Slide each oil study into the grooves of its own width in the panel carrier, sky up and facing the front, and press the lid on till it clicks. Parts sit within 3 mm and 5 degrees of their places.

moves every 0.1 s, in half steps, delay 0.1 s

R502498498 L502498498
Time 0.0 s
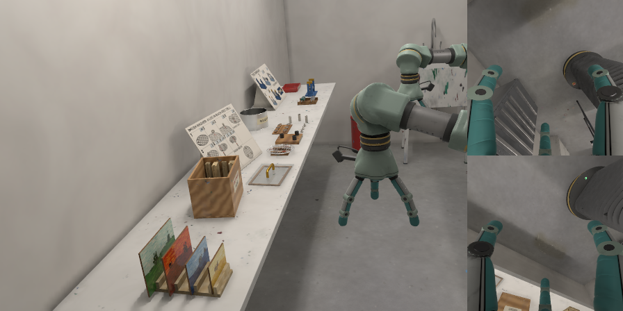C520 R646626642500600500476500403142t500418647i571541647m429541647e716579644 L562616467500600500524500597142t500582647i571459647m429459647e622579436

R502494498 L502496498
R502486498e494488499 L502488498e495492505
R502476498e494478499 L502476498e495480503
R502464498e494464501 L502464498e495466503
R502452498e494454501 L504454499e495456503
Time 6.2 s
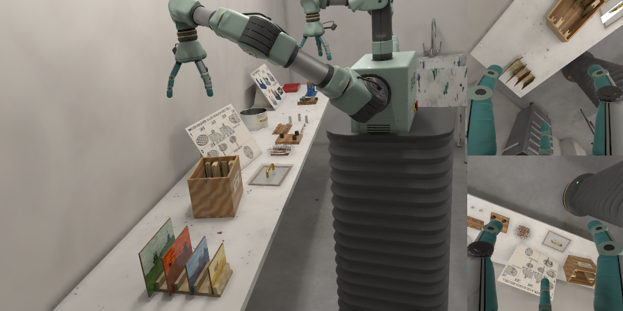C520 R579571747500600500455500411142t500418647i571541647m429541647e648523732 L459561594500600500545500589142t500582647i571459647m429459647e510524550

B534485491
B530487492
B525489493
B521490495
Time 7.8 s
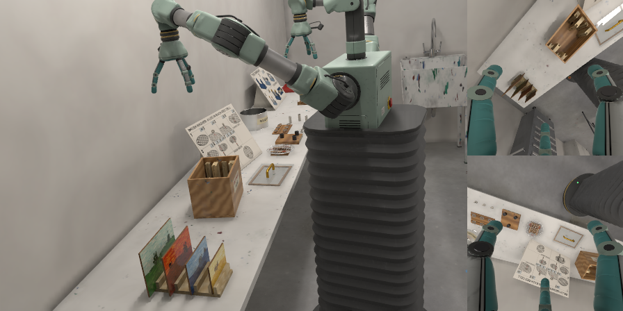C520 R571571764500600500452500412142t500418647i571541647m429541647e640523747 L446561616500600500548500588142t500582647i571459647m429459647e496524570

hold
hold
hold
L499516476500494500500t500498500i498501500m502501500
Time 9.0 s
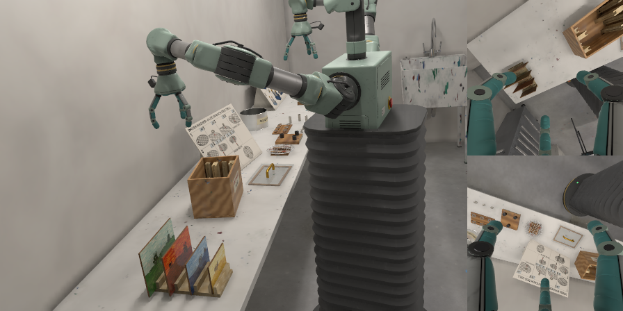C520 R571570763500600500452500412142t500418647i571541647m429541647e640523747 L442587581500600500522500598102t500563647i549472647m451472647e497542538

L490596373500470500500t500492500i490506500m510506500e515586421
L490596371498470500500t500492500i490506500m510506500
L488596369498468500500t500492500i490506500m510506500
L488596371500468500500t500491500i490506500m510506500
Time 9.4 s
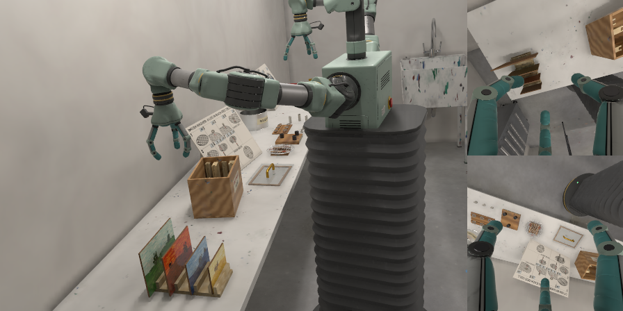C520 R571570764500600500452500412142t500418647i571541647m429541647e639523747 L440604559500600500503500600078t500553647i538478647m462478647e500556524

L488598371500468500500t500491500i489506500m511506500
L489600377500468502500t500489500i495503500m505503500
L492606386498468502500t500488500i495503500m505503500
L495612410498476502500t500488500i497502500m503502500
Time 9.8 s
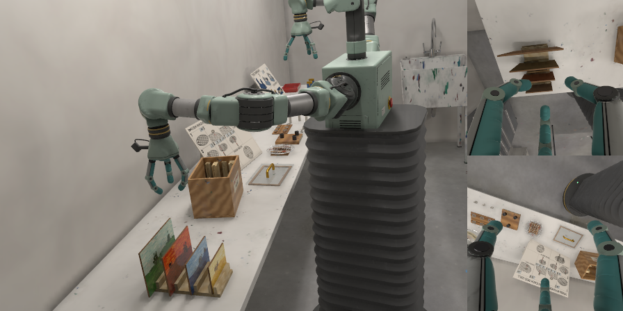C520 R571570763500600500452500412142t500418647i571541647m429541647e639523747 L437622537500600500484500599056t500541647i529483647m471483647e505567517

L497612437t500497499i495503499m505503499
L499598465t500491497i486508495m514508495
L500576484t500497499i498501499m502501499
L503544494t500490498i492505497m508505497
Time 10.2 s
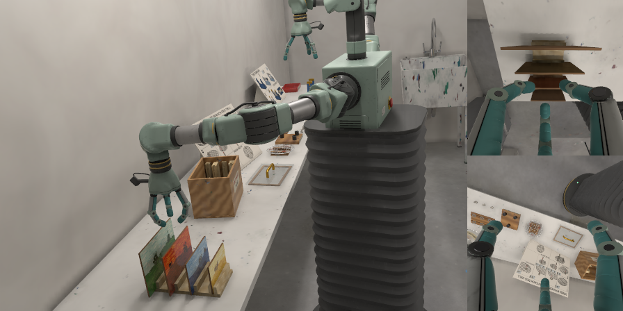C520 R571570763500600500452500412142t500418647i571541647m429541647e639523747 L436640529500600500478500598035t500531645i520489644m480489644e505573515

L504518499t500499501i507496502m493496502
hold
hold
Li503498501m497498501
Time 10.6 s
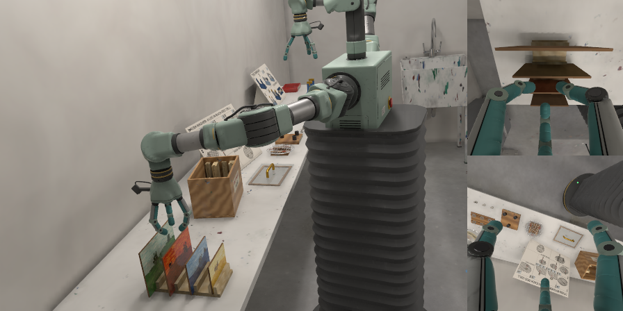C520 R571570763500600500452500412142t500418647i571541647m429541647e639523747 L437643529500600500478500598043t500530646i525486646m475486646e506574515

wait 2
L504496503
L504494503
hold
L504494501
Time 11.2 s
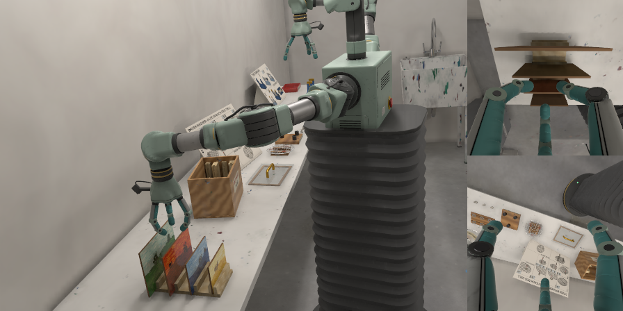C520 R571570763500600500452500412142t500418647i571541647m429541647e639523747 L437643529500600500478500598044t500530646i526485646m474485646e506574515

hold
hold
L498516512t500498500i497501500m503501500
L495538521502500500500t500496500i496502500m504502500
L494556527
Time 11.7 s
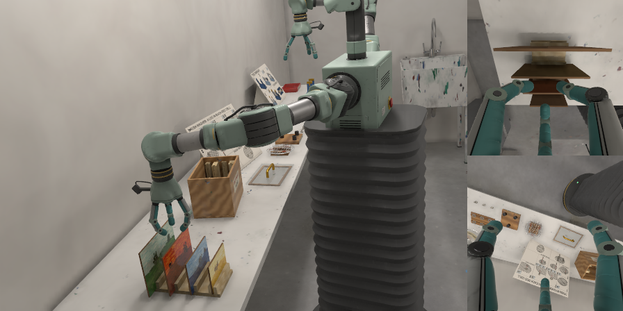C520 R571570763500600500452500412142t500418647i571541647m429541647e639523747 L436646530500600500479500598041t500528646i524486646m476486646e505575516

L495560523t500496500i496503500m504503500
L498556516t500496500i496503500m504503500
L501546506500500500500i496502500m504502500
L502530500t500496500i496502500m504502500
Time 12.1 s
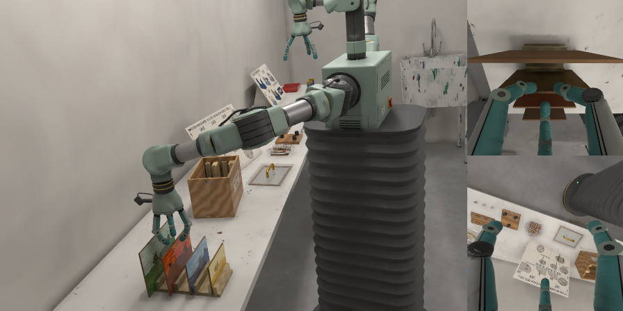C520 R571570764500600500452500412142t500418647i571541647m429541647e639523747 L435656534500600500478500598030t500523646i520489646m480489646e502577519

L502518498t500496500i496502500m504502500
Li496502500m504502500
Lt500496501i496502500m504503500
Lt500496501i496503500m504503500
